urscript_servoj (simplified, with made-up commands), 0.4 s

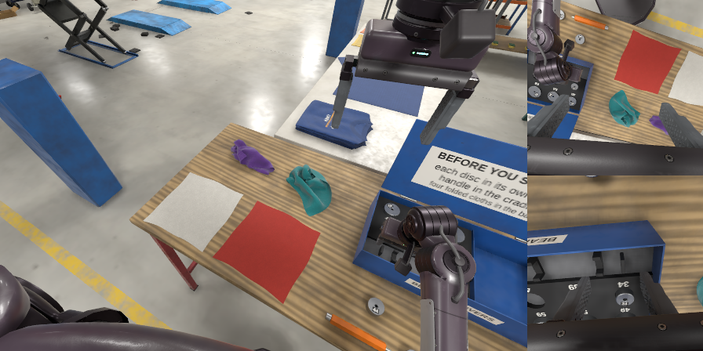R joints 3 1 2 104 -19 -94 28, 506 -229 138, 24 -5 -97, 20 98 0, 59. L joints 165 -9 -140 88 -13 75 -152, 440 -54 550, 0 0 -100, 0 100 0, 110. Torso joints 911. Base. Head 17 49. Camera 129 22 759, 63 20 -75, 30 -96 0
right: servoj([0.0567, 0.0216, 0.0322, 1.8236, -0.3256, -1.6388, 0.4935])
right: rq_move(117)
left: servoj([2.8796, -0.1498, -2.4417, 1.5288, -0.2239, 1.3110, -2.6464])
left: rq_move(0)
set_torso([0.911])
set_base([0.000, 0.000, 0.0000])
set_head([0.3005, 0.8506])

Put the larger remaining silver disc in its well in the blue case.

right: servoj([-0.2501, 0.0220, 0.0584, 2.1002, -0.4293, -1.5813, 0.5841])
left: servoj([2.8784, -0.1511, -2.4431, 1.5260, -0.2235, 1.3121, -2.6473])
